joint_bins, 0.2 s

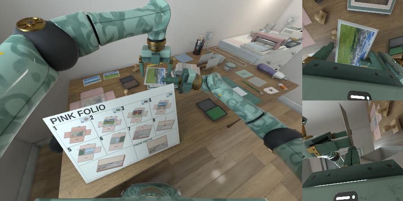R joints 56 38 -46 92 152 -58 -151, 550 -61 223, 8 100 0, 0 0 -100, 1. L joints 115 -2 -97 55 140 -110 -93, 589 -21 231, 1 -1 -100, -7 -100 1, 109. Torso joints 237. Base. Head 0 50. Camera 188 0 516, 64 0 -77, 0 -100 0

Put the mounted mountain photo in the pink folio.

128 128 128 128 128 128 128 1 128 128 128 129 128 128 128 218 128 128 128 128 128 128
